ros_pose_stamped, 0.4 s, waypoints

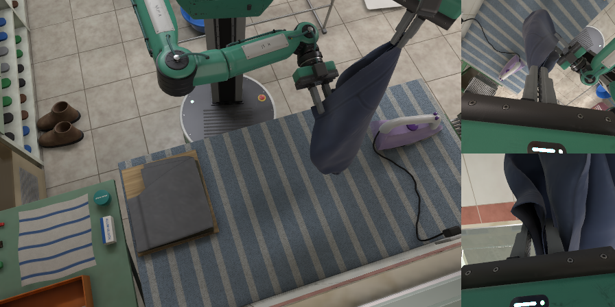R 534 253 1222, 95 22 -23, -24 97 -8, 21. L 574 304 1538, 4 -3 -100, -70 -71 -1, 3. Base. Camera 987 -28 2037, -38 2 -93, 6 100 -1
right_pose: {position: {x: 0.5339, y: 0.2529, z: 1.2225}, orientation: {x: -0.118, y: 0.775, z: 0.046, w: 0.619}}
right_gripper: {position: 0.0214}
left_pose: {position: {x: 0.5742, y: 0.3041, z: 1.5384}, orientation: {x: 0.924, y: -0.381, z: 0.024, w: 0.007}}
left_gripper: {position: 0.0030}
base: {forward: 0.0000, left: 0.0000, turn_left: 0.000}

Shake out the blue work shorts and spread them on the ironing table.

right_pose: {position: {x: 0.5302, y: 0.2513, z: 1.2091}, orientation: {x: -0.118, y: 0.775, z: 0.047, w: 0.619}}
left_pose: {position: {x: 0.5739, y: 0.3044, z: 1.5392}, orientation: {x: 0.925, y: -0.380, z: 0.024, w: 0.007}}
left_gripper: {position: 0.0032}
